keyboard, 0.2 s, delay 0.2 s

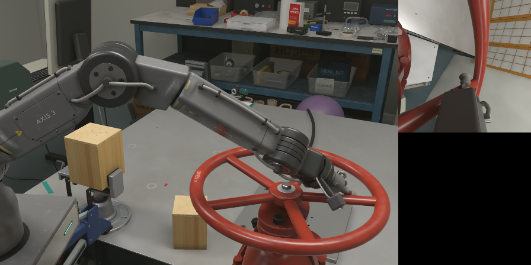R 320 494 766, 79 60 12, 57 -79 22, 40. Base. Camera 953, 0 41 91, 100 0 0

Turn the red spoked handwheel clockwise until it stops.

> a14 s26 e2
